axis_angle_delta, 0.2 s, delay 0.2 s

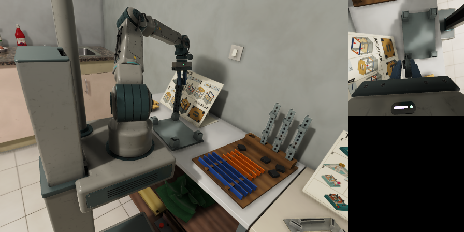R 510 344 254, 0 -25 -97, -100 1 0, 24. Base. Camera -148 -513 604, 52 71 -47, 83 -54 11

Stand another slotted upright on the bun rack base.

position: 0.0 -0.1 3.1; rotation: -0.07 0.05 1.00 0.5
base: 0.0 0.0 0.0
